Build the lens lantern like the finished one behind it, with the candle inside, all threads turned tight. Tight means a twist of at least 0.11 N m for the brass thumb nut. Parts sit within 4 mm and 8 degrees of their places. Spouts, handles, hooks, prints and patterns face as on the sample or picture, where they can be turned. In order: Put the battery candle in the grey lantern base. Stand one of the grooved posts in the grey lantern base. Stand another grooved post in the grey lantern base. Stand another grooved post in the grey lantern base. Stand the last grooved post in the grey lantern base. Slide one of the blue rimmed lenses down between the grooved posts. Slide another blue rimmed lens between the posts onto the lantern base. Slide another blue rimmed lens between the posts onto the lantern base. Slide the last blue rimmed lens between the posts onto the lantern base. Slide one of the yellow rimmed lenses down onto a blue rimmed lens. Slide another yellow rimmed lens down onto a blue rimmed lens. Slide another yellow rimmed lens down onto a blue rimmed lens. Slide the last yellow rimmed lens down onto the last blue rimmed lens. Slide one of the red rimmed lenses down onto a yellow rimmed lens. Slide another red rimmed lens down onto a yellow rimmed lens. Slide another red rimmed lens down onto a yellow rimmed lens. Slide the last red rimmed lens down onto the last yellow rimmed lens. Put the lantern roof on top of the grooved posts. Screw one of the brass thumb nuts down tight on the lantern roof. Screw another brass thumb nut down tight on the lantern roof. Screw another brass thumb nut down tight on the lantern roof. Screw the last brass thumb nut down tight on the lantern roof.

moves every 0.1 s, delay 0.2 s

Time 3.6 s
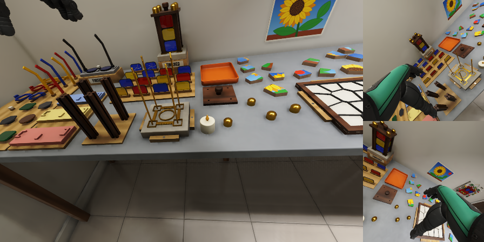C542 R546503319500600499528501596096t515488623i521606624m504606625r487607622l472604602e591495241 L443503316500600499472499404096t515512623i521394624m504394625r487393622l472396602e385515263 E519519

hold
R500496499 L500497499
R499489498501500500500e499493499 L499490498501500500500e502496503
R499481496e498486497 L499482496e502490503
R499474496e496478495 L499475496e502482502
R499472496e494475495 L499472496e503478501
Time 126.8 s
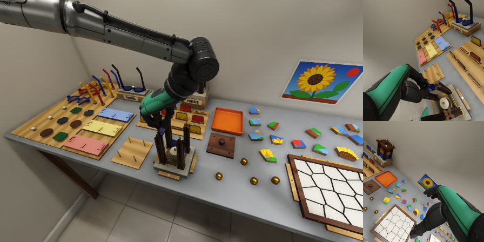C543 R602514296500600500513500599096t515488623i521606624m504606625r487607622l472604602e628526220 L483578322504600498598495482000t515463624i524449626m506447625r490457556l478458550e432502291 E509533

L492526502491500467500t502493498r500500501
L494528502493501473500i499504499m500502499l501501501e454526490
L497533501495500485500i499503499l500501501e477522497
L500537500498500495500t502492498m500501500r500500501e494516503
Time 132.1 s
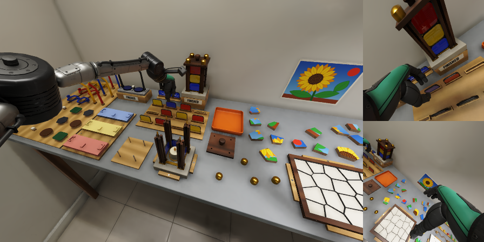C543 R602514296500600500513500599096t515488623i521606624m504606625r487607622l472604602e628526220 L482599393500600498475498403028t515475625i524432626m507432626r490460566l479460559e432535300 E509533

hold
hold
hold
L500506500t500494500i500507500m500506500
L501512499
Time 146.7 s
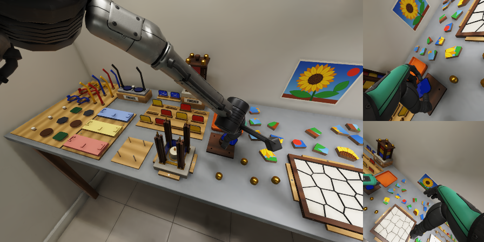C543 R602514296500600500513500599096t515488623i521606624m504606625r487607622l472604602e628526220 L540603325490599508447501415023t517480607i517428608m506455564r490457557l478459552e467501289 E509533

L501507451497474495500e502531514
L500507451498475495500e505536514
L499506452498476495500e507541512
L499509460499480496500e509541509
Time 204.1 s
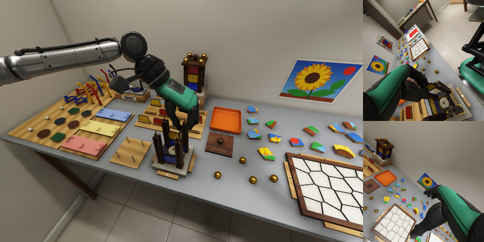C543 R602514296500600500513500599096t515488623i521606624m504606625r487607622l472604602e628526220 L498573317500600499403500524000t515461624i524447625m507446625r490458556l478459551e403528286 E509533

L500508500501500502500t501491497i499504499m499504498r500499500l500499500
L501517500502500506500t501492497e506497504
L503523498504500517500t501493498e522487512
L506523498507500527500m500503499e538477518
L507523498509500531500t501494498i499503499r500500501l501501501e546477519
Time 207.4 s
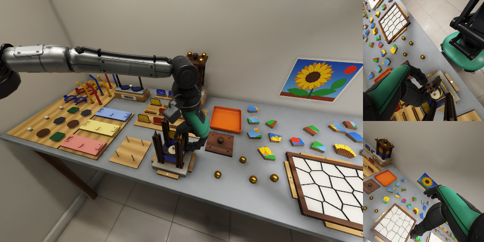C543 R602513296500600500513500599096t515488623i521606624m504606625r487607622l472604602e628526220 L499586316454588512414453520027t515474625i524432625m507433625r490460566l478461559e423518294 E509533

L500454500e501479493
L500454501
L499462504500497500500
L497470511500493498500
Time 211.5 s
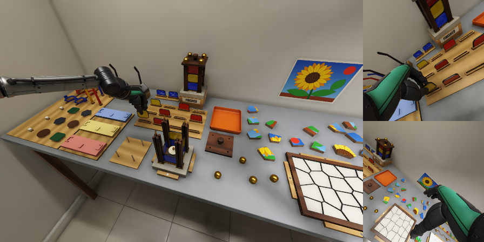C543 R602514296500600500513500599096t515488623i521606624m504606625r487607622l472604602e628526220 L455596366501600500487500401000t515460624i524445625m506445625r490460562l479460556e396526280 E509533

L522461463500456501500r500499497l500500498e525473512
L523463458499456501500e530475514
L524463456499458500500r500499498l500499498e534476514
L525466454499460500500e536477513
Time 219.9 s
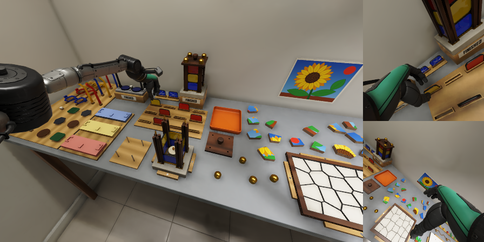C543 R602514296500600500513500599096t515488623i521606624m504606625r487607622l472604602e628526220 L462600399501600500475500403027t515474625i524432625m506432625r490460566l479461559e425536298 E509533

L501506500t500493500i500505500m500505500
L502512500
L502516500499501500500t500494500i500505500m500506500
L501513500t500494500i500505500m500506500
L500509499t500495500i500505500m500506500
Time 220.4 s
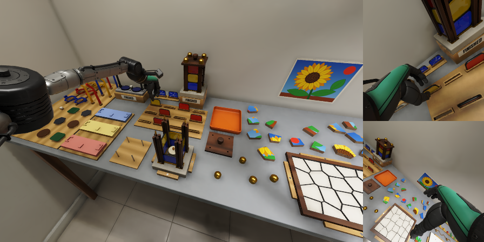C543 R602514296500600500513500599096t515488623i521606624m504606625r487607622l472604602e628526220 L462604399501600499474500403016t515468625i524437625m506437626r490460566l479461559e426539298 E509533

Lt500494500i500505500m500506500
Lt500494500i500505500m500506500
Lt500494500i500505500m500506500
Lt500498499i500506500m500501499
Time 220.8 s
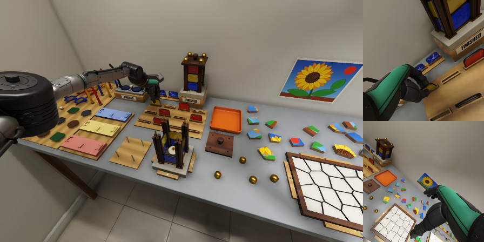C543 R602514296500600500513500599096t515488623i521606624m504606625r487607622l472604602e628526220 L462606399501600499474499403003t515462625i524443626m506444626r490460566l479461559e427540299 E509533

L500498500t500495498i499501499m500502498
L500489500t500490496i499502498m499504497r500500499l500500499
L501479500500501500500t501485496i499503498m499506498r500500497l501500497
L508474495500506500500t501486495i499506498m499507497
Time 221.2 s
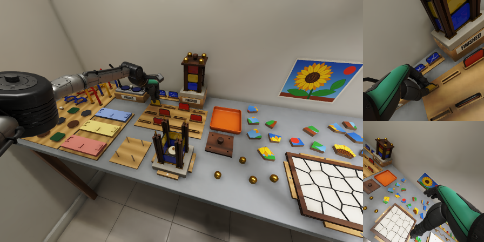C543 R602514296500600500513500599096t515488623i521606624m504606625r487607622l472604602e628526220 L462606399501600499474499403001t515461625i524445626m507445625r490460566l479461559e426539298 E509533

L518476487500514500500t501487496r500500497l501499497
L530475476500526500500r500500497l501499498e488489496
L539472467500536500500l500500498e488490495
L542470459500541500500r500500497l500500498
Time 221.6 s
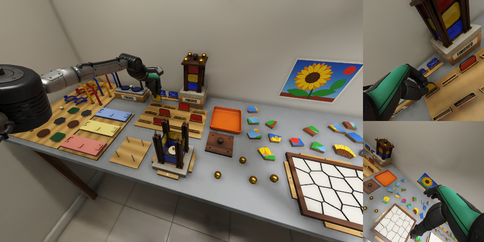C543 R602514296500600500513500599096t515488623i521606624m504606625r487607622l472604602e628526220 L467596396501600499461499408000t515460625i524445626m506445626r490460562l479460556e423535297 E509533

L541470454499542500500
L537471450499542500500r500499497l500499498
L533471447499542500500
L527471444499543500500e498495499
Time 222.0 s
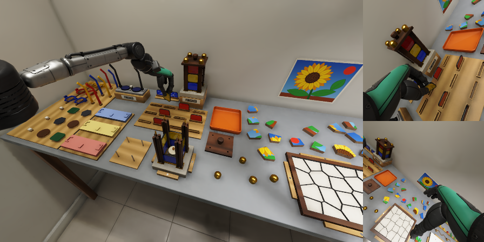C543 R602514296500600500513500599096t515488623i521606624m504606625r487607622l472604602e628526220 L486583377500600500414500449000t515460625i524445626m506446626r490460559l479460553e419533296 E509533

L522469442499543500500r499499499l500499499e499493499
L517468440498544499500e501493500
L512468440498545500500e504494501
L506468440498546500500r500499499l500499499e504492500
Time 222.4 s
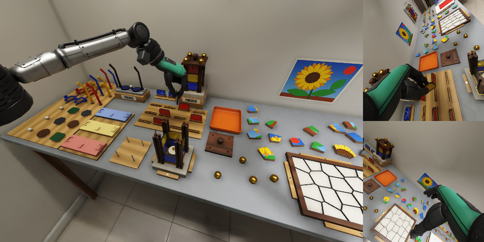C543 R602514296500600500513500599096t515488623i521606624m504606625r487607622l472604602e628526220 L495570354500600500400500507000t515460625i524445626m506446626r490458557l478459552e418531295 E509533

L501467440499548500500e505490500
L494465441498549500500e509489502
L489464444498550501500e509490501
L484466450498551501500e510490501
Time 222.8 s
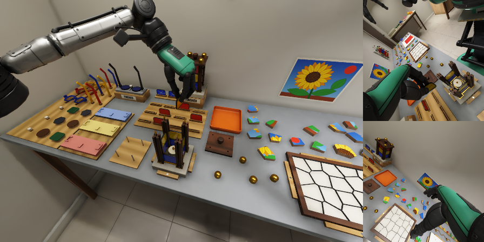C543 R602514296500600500513500599096t515488623i521606624m504606625r487607622l472604602e628526220 L496557330500600501425500566000t515460625i524445626m506446626r490458556l478458551e420527295 E509533

L481473458499551501500e513490503
L483490471499549501500e511479499
Re500501500 L488511482499546501500e511467495
L493530492499537501500e511477497
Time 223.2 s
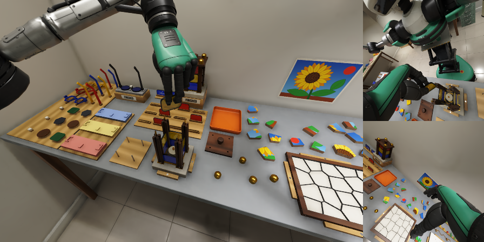C543 R602514296500600500513500599096t515488623i521606624m504606625r487607622l472604602e628526220 L490547314500600501478500597000t515460625i524445626m506446626r490458556l478458551e423522296 E509533

L497541498499528501500e510498501
L499541500499516501500e505513505
L500533500e501514504
L500519500e499509502
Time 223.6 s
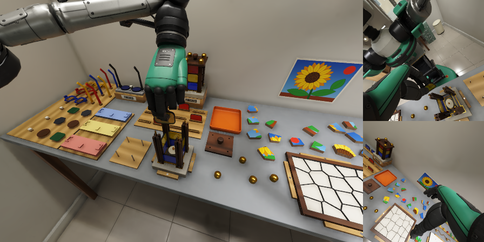C543 R602514296500600500513500599096t515488623i521606624m504606625r487607622l472604602e628526220 L488559311500600499525501597000t515460625i524445626m506446626r490458556l478458551e426518296 E509533

L500507500e499502500
hold
hold
hold
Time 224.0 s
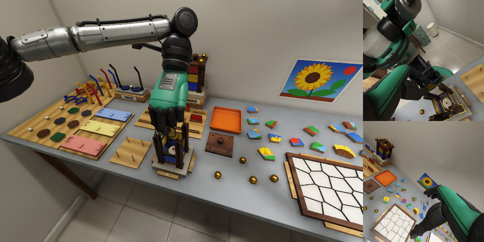C543 R602514296500600500513500599096t515488623i521606624m504606625r487607622l472604602e628526220 L488566311499600499527501596000t515460625i524445626m506446626r490458556l478458551e427520296 E509533

hold
L499504500500502500500i498507497
L499508500500503500500
L500510499
L500509499
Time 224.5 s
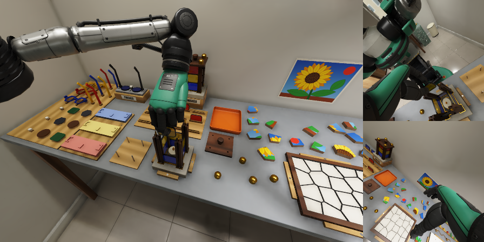C543 R602514296500600500513500599096t515488623i521606624m504606625r487607622l472604602e628526220 L488568311499600499529501596000t515460625i524445625m506446626r490458556l478458551e427521297 E509533

L500509500
L500509501
L500506500
hold
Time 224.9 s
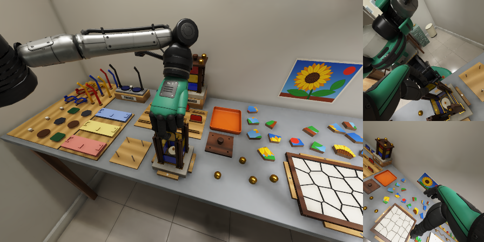C543 R602514296500600500513500599096t515488623i521606624m504606625r487607622l472604602e628526220 L488571311499600499529501596000t515460625i524445625m506446626r490458556l478458551e427523297 E509533

hold
hold
L500508500502500499500t501489496i499506498m500505498
L499517500506500498500t501490496i499505498
L498522498516501495500t501491497m500504498e482497494
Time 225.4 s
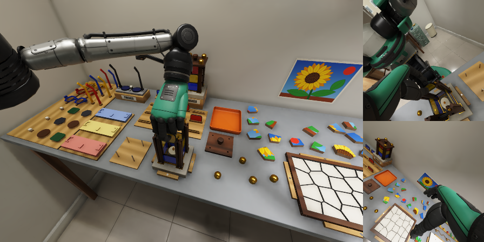C543 R602514296500600500513500599096t515488623i521606624m504606625r487607622l472604602e628526220 L488573311499600499529501596000t515460625i524445625m506446626r490458556l478458551e426523297 E509533

L498522495527501492500
L498523493531500491500t501491498i499504499r500500501l501501501
L498523494527500491500t501491497m500503499
L499521497516500494500i499503499
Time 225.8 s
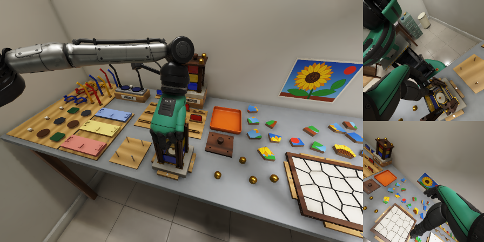C543 R602514296500600500513500599096t515488623i521606624m504606625r487607622l472604602e628526220 L487582311506596526529473592000t515461625i524446625m506446625r490458556l478458551e417522293 E509533

L500518499r500500501l500500501
L500512500501500500500i500502499
Lm500502499
Lm500503499
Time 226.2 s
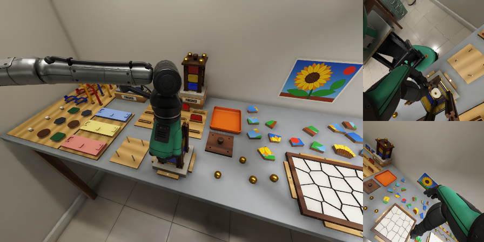C543 R602514296500600500513500599096t515488623i521606624m504606625r487607622l472604602e628526220 L487589311512589544526454585002t515463625i523446625m506445625r490458558l478459552e413524292 E509533

Lt500490497l501501501
Lr500500501
hold
hold
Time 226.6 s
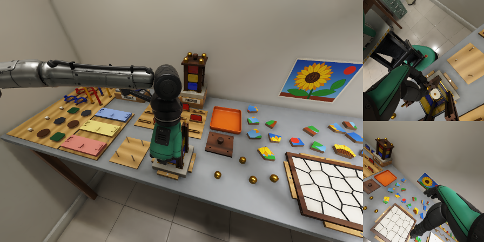C543 R602514296500600500513500599096t515488623i521606624m504606625r487607622l472604602e628526220 L487590311511589544527454585002t515462625i524445625m507445626r490458559l479459553e413525292 E509533

Lt500495499i500501500m500502500
Lt500501500i500501500m500501500r500500499
Li500499500m500499500
Lt500501500i500498500m500498500
Lt500501500i500497500m500497500
Lt500502500i500497500m500496500
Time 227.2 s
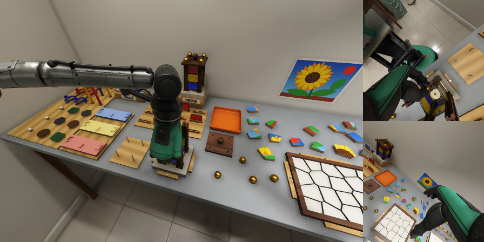C543 R602514296500600500513500599096t515488623i521606624m504606625r487607622l472604602e628526220 L487590311511589545527454585005t515465626i524444625m507444626r490458558l479459553e413525292 E509533

Lt500508499i500491500m500492500r500500502l500500502
Lt500510499i500489500m500490500r500500503
Lt500508499i500492500r500500504
Ll500500502
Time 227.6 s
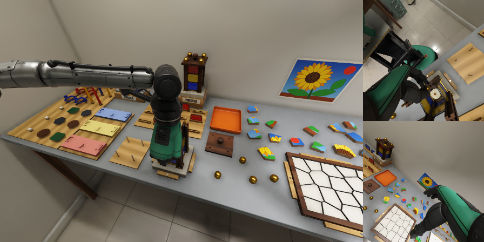C543 R602514296500600500513500599096t515488623i521606624m504606625r487607622l472604602e628526220 L487590311511589545527454585020t515471625i524436625m507436626r490458560l479460555e413525292 E509533

hold
Lt500499500r500500502l500500502
Lt500499500
Ll500500502
L500494500r500501501
L500482500l500501501e498489497
